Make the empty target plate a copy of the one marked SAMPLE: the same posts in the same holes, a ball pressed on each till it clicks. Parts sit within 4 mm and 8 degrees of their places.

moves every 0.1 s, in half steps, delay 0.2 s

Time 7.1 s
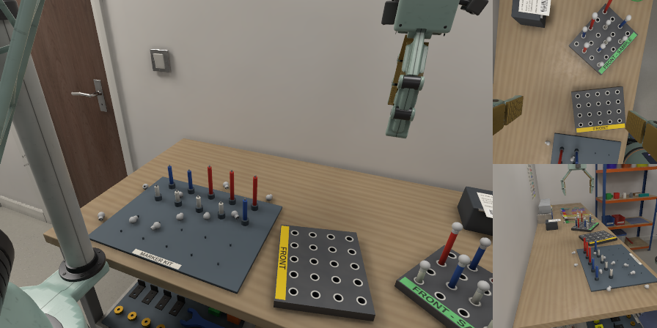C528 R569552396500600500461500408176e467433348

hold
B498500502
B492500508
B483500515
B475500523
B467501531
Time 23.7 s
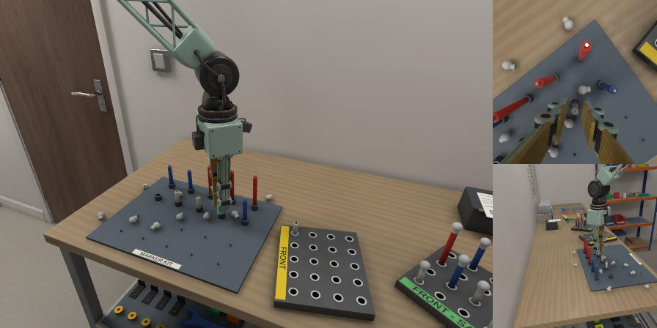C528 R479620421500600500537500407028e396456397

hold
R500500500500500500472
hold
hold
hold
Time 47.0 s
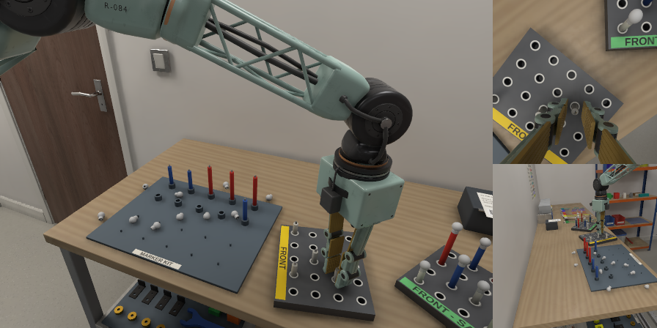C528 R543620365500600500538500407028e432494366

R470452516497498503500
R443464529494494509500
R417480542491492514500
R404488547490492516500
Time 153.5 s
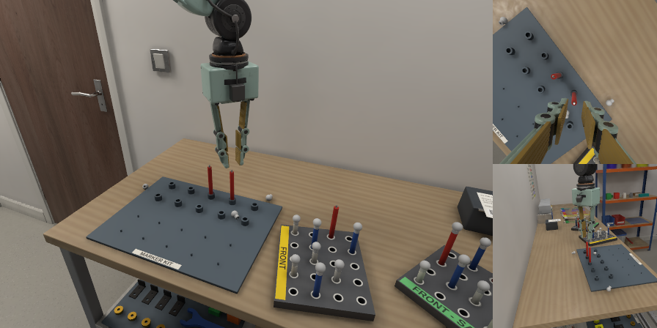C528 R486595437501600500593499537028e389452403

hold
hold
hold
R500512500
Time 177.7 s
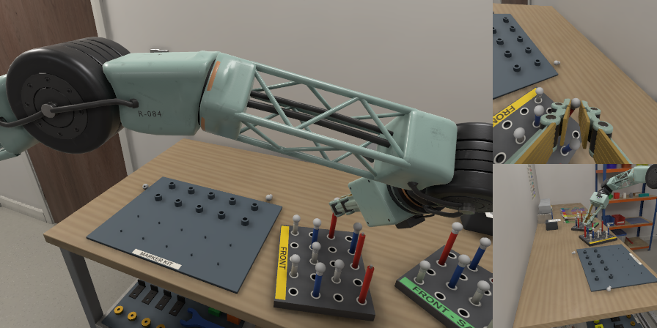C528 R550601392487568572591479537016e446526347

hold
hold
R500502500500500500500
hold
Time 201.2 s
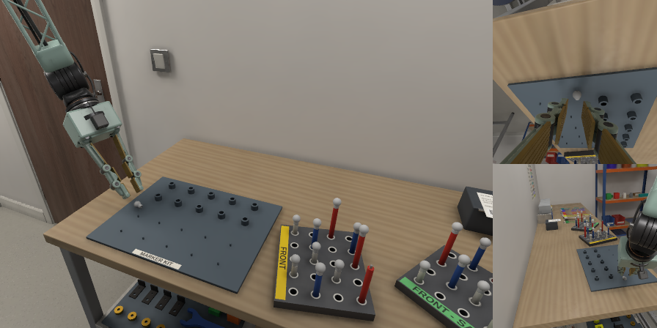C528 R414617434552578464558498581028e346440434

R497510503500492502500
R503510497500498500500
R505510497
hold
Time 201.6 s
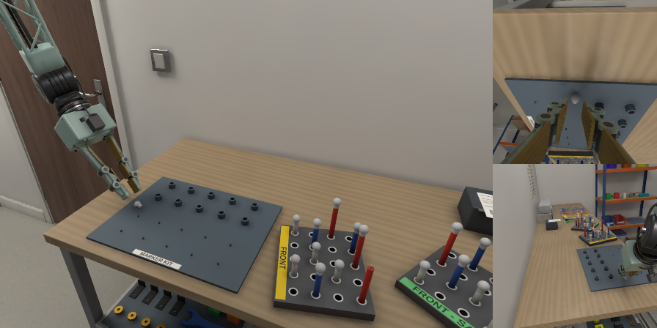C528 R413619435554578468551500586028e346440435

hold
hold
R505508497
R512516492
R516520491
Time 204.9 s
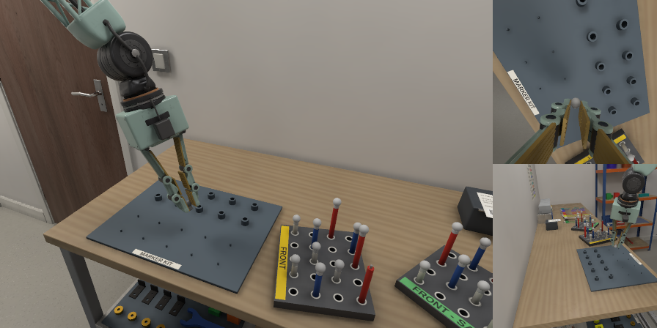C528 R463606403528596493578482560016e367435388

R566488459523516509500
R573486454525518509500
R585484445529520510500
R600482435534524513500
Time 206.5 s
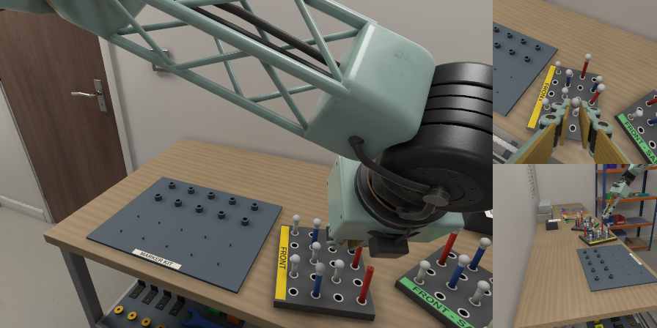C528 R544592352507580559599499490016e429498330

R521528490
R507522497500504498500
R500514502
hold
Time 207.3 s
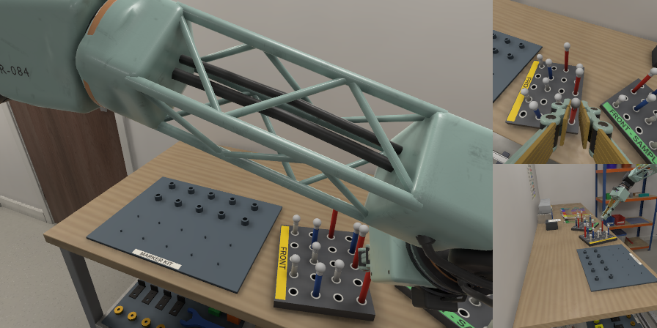C528 R552598347509577563599500486016e433507326

R500508500492500500500
R500508502
R500510500496500499500
R500510500
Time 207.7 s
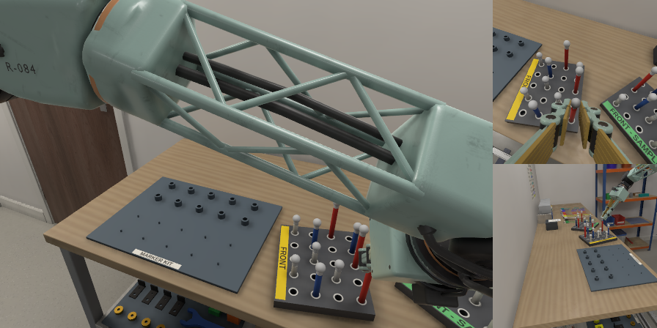C528 R552599347509579561599500486016e433507328

R500510500
R500512500
R500514500
hold
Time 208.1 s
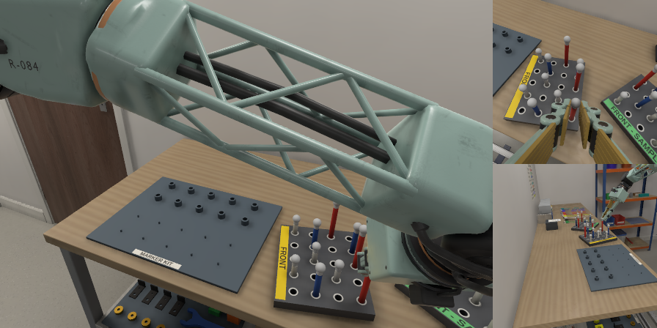C528 R552600347509580560599499486016e433506328

hold
R500512500
hold
R502502500500500500500
hold
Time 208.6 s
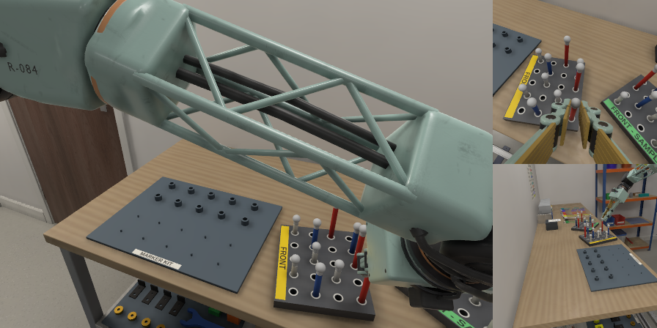C528 R552601347509579560599499486016e434507328

R500502500
hold
hold
R500500500
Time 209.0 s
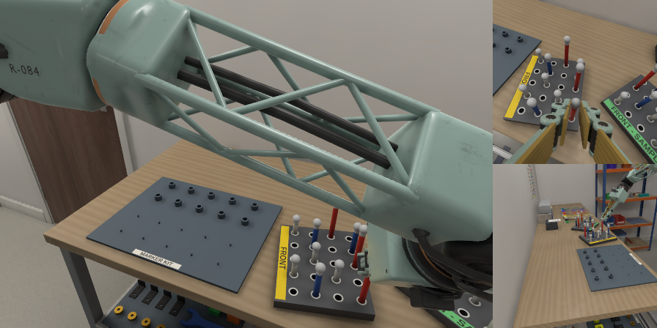C528 R552601347509579560599499486016e434507328

hold
hold
hold
R500500500500500500511
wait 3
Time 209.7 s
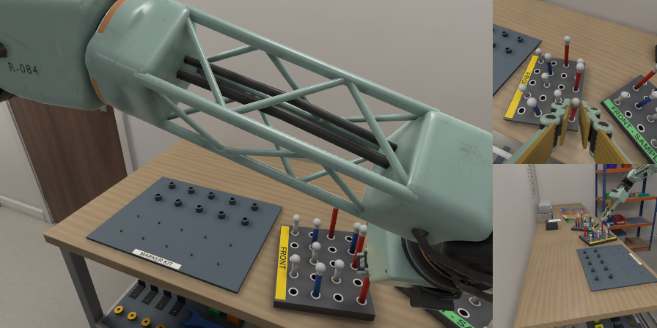C528 R552601347509579560599499486028e434507328

R500498498
R499486494
R498470489498500502500
R498446489
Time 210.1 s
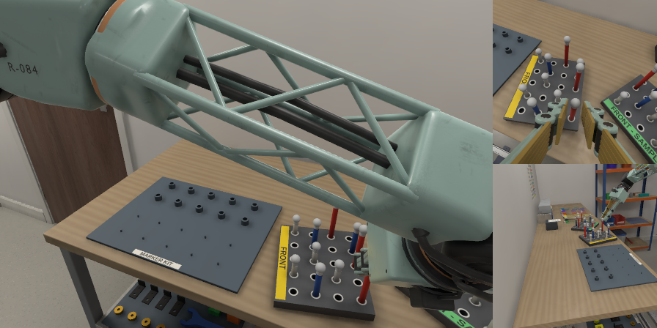C528 R552600347509579560599499486028e433507328

R498426491500500500500
R498416491
R499418494
R500432498
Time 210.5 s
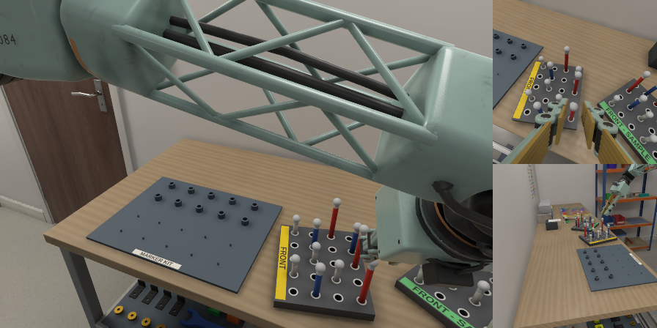C528 R551585344510580559599499486028e431502327

R498444498
R500460500
R500472500
R500484502
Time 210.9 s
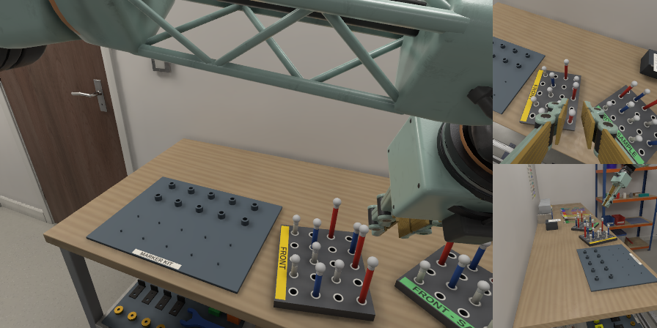C528 R551572344509580559599499486028e430501327

R500490500
R500494500
hold
hold
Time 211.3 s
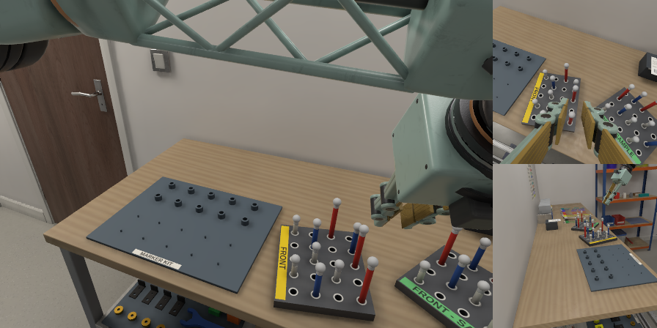C528 R551569344509580559599499486028e430501327

hold
hold
hold
hold
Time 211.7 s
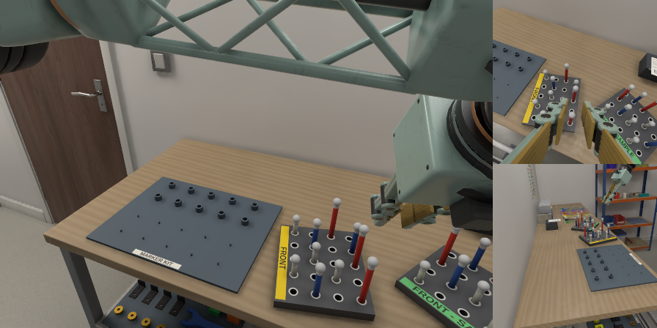C528 R551569344509580560599499486028e430501327

hold
hold
hold
hold
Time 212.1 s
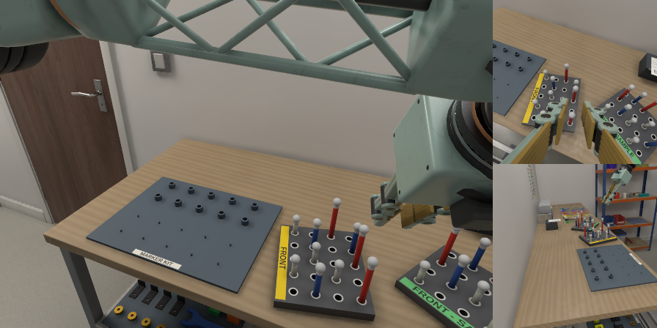C528 R551569344509580560599499486028e430502327

done
